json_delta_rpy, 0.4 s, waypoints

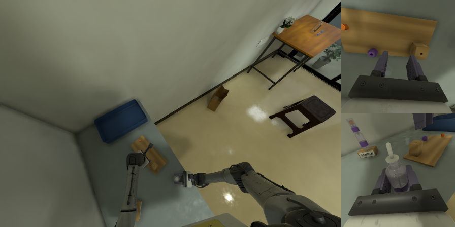R 174 -42 53, 26 96 -9, 97 -26 0, 38. L 342 131 104, 8 -17 -98, -88 -48 1, 46. Base. Camera 220 -15 987, 43 -10 -90, -23 -97 0

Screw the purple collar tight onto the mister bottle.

{"right": {"position": {"x": 0.1, "y": 0.6, "z": 0.0}, "rotation": {"roll": 0.1, "pitch": 0.0, "yaw": 0.0}, "grip": 0.01}, "left": {"position": {"x": 59.0, "y": 64.5, "z": -42.4}, "rotation": {"roll": 10.1, "pitch": 4.6, "yaw": 2.0}}, "base": {"forward": 0.1, "left": 0.0, "turn_left": 0.0}}
